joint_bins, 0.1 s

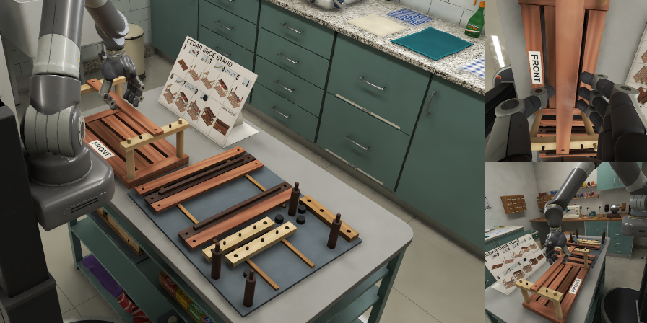R joints -51 41 -7 96 -10 48 32, 481 422 196, 6 0 -100, 100 -1 6, 45, tips 0 -35 175, 30 33 178, 0 33 178, -30 33 178. Torso joints 872. Base. Camera -329 -988 1131, 57 57 -59, 74 -67 8

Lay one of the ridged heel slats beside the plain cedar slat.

128 123 125 130 128 133 131 76 128 128 128 128 128 128 128 128 128 128 128 128 128 128 128 128
